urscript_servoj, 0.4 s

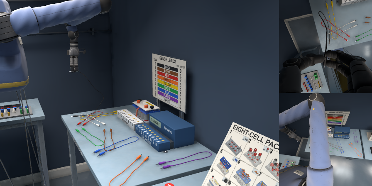R joints 103 -6 -100 107 -79 14 -51, 509 236 320, -6 -9 -99, -29 -95 10, 3, tips 0 -14 159, 15 10 160, -15 12 161. Torso joints 931. Base. Camera 89 -1854 690, 39 89 -25, 91 -41 -2
servoj([1.8029, -0.0996, -1.7437, 1.8717, -1.3765, 0.2476, -0.8886])
rq_move(251)
set_thumb([0.000, -0.014, 0.159])
set_index([0.015, 0.010, 0.160])
set_middle([-0.015, 0.012, 0.161])
set_torso([0.931])
set_base([0.000, 0.000, 0.0000])

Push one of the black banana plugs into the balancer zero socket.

servoj([1.9229, -0.0710, -1.6671, 1.8229, -1.4357, 0.3962, -0.9635])
rq_move(255)
set_thumb([0.000, -0.001, 0.151])
set_index([0.015, 0.000, 0.154])
set_middle([-0.015, 0.000, 0.154])
set_base([0.000, 0.000, 0.0001])
